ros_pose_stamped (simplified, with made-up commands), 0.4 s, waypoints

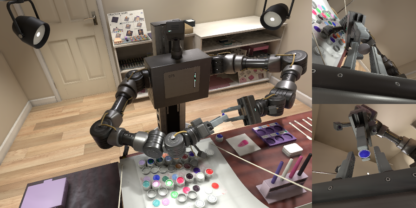R 540 -1 145, -16 97 19, -71 2 -71, 42. L 535 23 151, -4 -100 0, -71 3 71, 26. Base. Camera 1029 -355 623, -81 17 -57, 26 96 -8
right_pose: {position: {x: 0.5400, y: -0.0011, z: 0.1450}, orientation: {x: -0.608, y: 0.190, z: 0.345, w: 0.689}}
right_gripper: {position: 0.0422}
left_pose: {position: {x: 0.5352, y: 0.0227, z: 0.1509}, orientation: {x: 0.648, y: -0.283, z: 0.258, w: 0.658}}
left_gripper: {position: 0.0261}
base: {forward: 0.0000, left: 0.0000, turn_left: 0.000}

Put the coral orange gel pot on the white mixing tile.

right_pose: {position: {x: 0.5325, y: -0.0640, z: 0.1267}, orientation: {x: -0.739, y: 0.215, z: 0.284, w: 0.571}}
left_pose: {position: {x: 0.5316, y: 0.0501, z: 0.1352}, orientation: {x: 0.773, y: -0.339, z: 0.197, w: 0.499}}
left_gripper: {position: 0.0233}
